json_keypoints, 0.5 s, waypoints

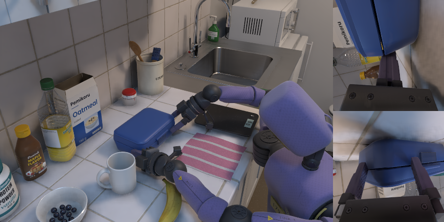R 286 -434 45, 74 -14 -65, 19 98 0, 68. L 446 -312 38, 49 -85 -20, 12 29 -95, 0. Camera 549 426 647, -23 -82 -52, -96 27 0
{"right": {"points": [196.6, -417.4, 123.7, 277.8, -477.3, 45.2, 294.1, -390.8, 45.4]}, "left": {"points": [387.4, -210.3, 62.7, 447.5, -309.0, 29.0, 445.2, -314.9, 48.0]}}

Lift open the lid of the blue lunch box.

{"right": {"points": [197.9, -406.3, 112.0, 284.0, -466.7, 39.3, 305.2, -381.7, 46.9]}, "left": {"points": [379.8, -215.1, 62.0, 435.6, -316.3, 28.0, 433.0, -322.1, 47.3]}}
